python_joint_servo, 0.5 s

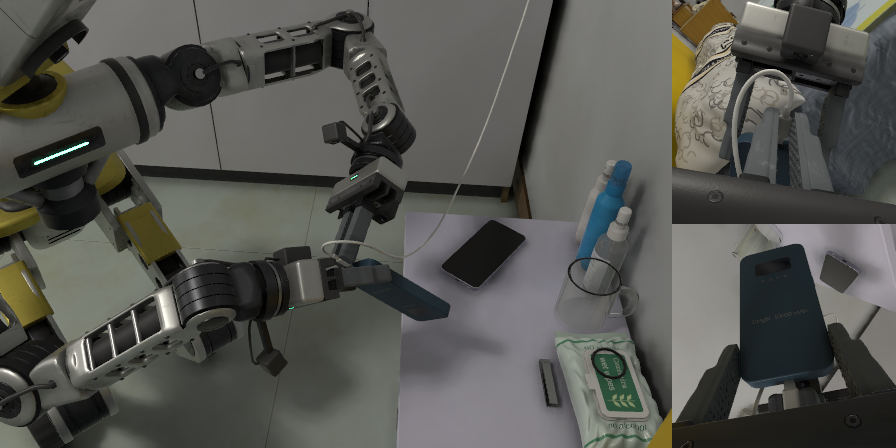R joints 49 -9 -41 86 -122 61 108, 471 218 184, 19 92 -34, -69 -12 -72, 68. L joints 31 85 -32 120 -38 30 -109, 444 210 211, 52 -82 -25, -65 -18 -74, 10. Torso joints 26. Camera 882 -153 788, -57 46 -68, 63 78 -1
right.servo_j([0.860, -0.151, -0.713, 1.498, -2.136, 1.057, 1.886])
right.gripper.move(0.068)
left.servo_j([0.545, 1.490, -0.556, 2.095, -0.655, 0.522, -1.896])
left.gripper.move(0.010)
torso.move(0.026)

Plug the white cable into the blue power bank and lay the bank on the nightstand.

right.servo_j([0.856, -0.146, -0.709, 1.510, -2.128, 1.056, 1.882])
right.gripper.move(0.058)
left.servo_j([0.524, 1.480, -0.558, 2.057, -0.637, 0.529, -1.946])
left.gripper.move(0.000)
